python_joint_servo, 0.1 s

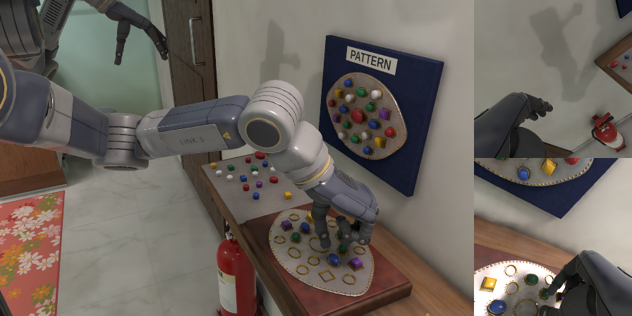R joints -46 55 79 104 -40 -77 -29, 512 -272 54, -4 2 -100, 94 -35 -4, 7, tips 15 29 125, 16 59 124, 6 43 74, -9 40 66, -21 39 59. L joints -89 -66 137 129 80 -107 21, 332 342 232, 0 0 -100, -100 0 0, 96, tips 15 12 123, 21 -106 124, 4 -106 125, -13 -107 122, -28 -104 102. Torso joints 568. Base. Camera 228 -611 424, 31 83 -47, 93 -37 -4
right.servo_j([-0.801, 0.957, 1.376, 1.820, -0.704, -1.338, -0.498])
right.gripper.move(0.007)
right.move_thumb(0.015, 0.029, 0.125)
right.move_index(0.016, 0.059, 0.124)
right.move_middle(0.006, 0.043, 0.074)
right.move_ring(-0.009, 0.040, 0.066)
right.move_little(-0.021, 0.039, 0.059)
left.servo_j([-1.556, -1.155, 2.385, 2.254, 1.393, -1.866, 0.364])
left.gripper.move(0.096)
left.move_thumb(0.015, 0.012, 0.123)
left.move_index(0.021, -0.106, 0.124)
left.move_middle(0.004, -0.106, 0.125)
left.move_ring(-0.013, -0.107, 0.122)
left.move_little(-0.028, -0.104, 0.102)
torso.move(0.568)
base.move(0.000, 0.000, 0.000)

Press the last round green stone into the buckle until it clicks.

right.servo_j([-0.797, 0.941, 1.398, 1.791, -0.703, -1.344, -0.499])
right.gripper.move(0.011)
right.move_index(0.014, 0.069, 0.127)
right.move_middle(0.006, 0.044, 0.074)
right.move_little(-0.021, 0.039, 0.058)
left.servo_j([-1.565, -1.165, 2.387, 2.249, 1.395, -1.867, 0.373])
torso.move(0.567)
